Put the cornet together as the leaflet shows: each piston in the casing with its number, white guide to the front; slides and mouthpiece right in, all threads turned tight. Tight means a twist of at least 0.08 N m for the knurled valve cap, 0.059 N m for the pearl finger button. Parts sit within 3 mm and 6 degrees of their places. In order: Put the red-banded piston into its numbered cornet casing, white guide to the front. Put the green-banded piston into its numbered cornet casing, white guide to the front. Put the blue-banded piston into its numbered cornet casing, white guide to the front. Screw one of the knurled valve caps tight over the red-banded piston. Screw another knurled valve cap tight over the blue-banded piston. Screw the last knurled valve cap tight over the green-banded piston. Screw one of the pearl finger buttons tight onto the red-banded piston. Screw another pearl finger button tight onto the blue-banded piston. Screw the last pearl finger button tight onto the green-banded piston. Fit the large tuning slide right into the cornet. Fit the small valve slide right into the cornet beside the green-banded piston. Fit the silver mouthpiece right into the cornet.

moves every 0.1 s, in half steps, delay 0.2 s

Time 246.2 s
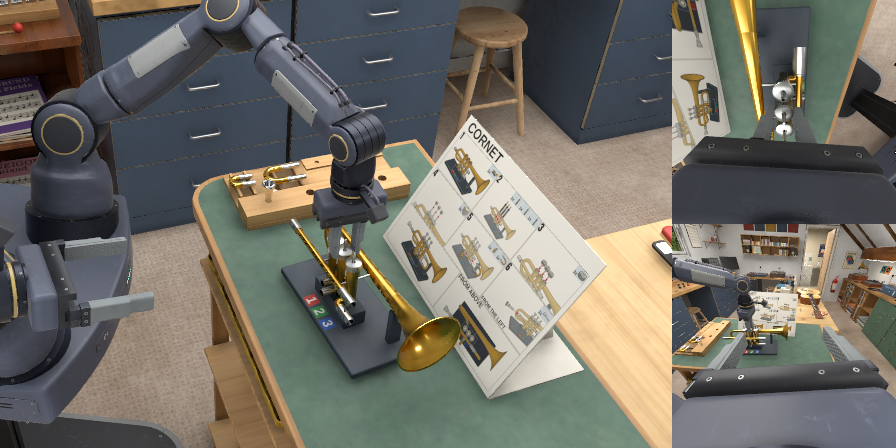C540 R451681436589515543545487412110e352639464 L518743517500600500404500473027e466666573

L498498501500518500500
L498498501500460500500
L498498501500414500500e495488492
L499498498500396500500
L497498499500394500500
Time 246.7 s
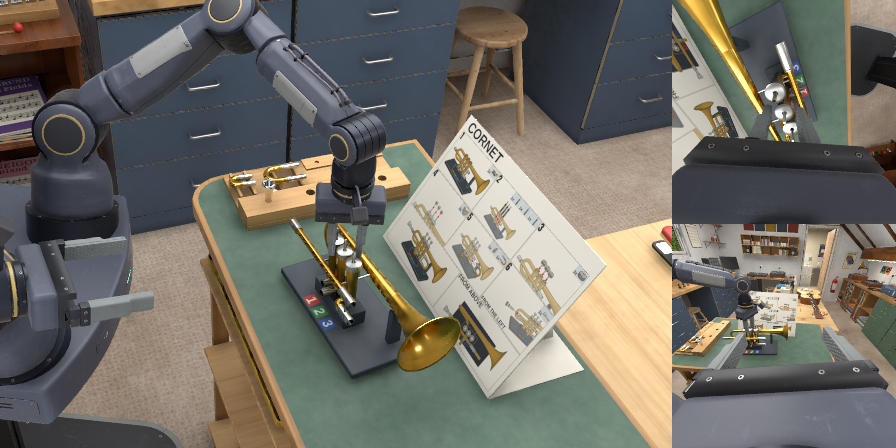C540 R451681436589515543545487412110e351640464 L518743517499600500401499488034e466668574

L498498501500392500500
L498498501500398500483e493484488
L498498501500440500500
L499498503500488500500
L499498503500542500500
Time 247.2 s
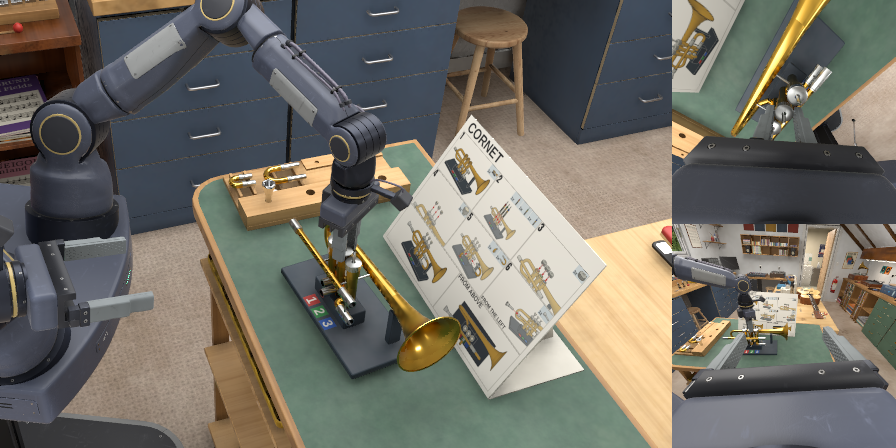C540 R451681436589515543545487412110e352639464 L518743517499600500452499412027e464663570

L498498501499584498500
L498498501499602498500
L498498501500608500500e511524517
L498498501500606500500
L498498501499598498510
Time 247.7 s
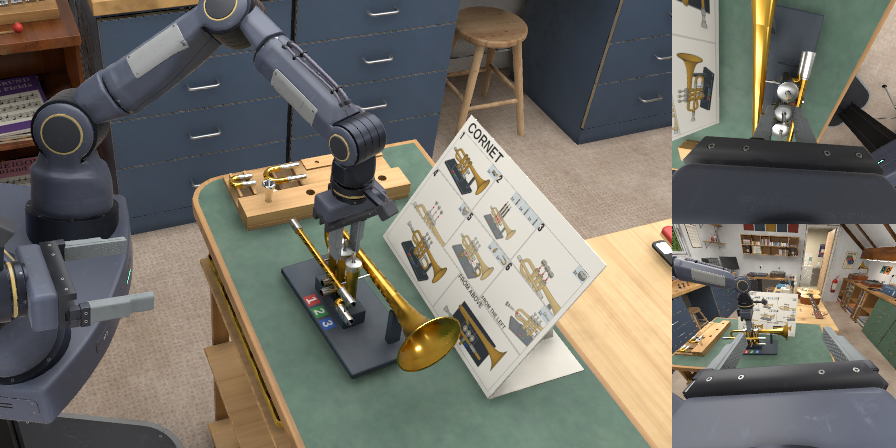C540 R451681436589515543545487412110e352639464 L518743517499600500411499455027e465665572

L498498501499562498507
L498498501500516500500
L498498501500462500500
L498498501500414500500e495488492
L497498499500394500500
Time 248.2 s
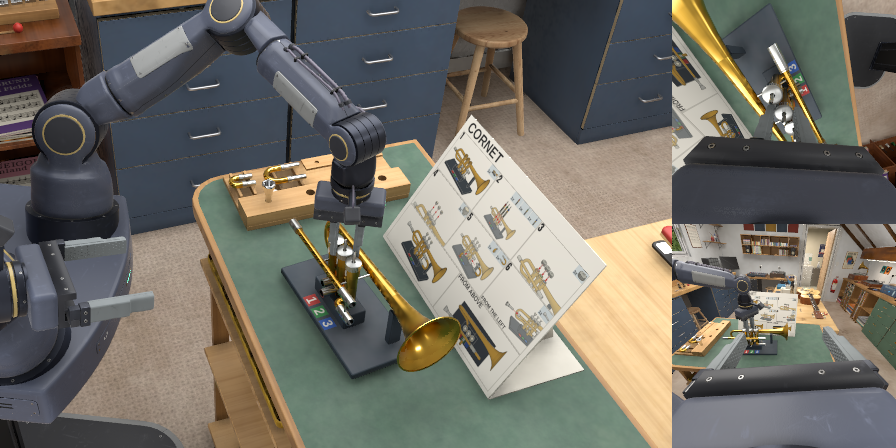C540 R451681436589515543545487412110e351639464 L518743517499600500400500506033e467669575

L497500499500390500500
L498498501500390500500
L498498501500400500483e493486485
L498498501500440500500
L501498502500488500500
